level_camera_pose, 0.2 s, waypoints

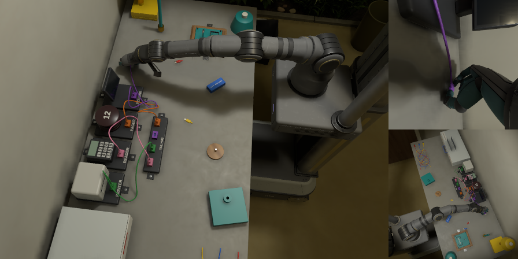R -211 1043 807, -10 82 56, -98 0 -18, 4, tips 15 27 90, 15 51 91, 5 37 55. Base. Camera 1047, 4 90 44, 100 -4 0
R447761452490582556402500482004t500500500i500500500m500500500 B500500500

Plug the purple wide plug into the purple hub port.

R452751449497582557400500495000t501511494i502490495m500500499
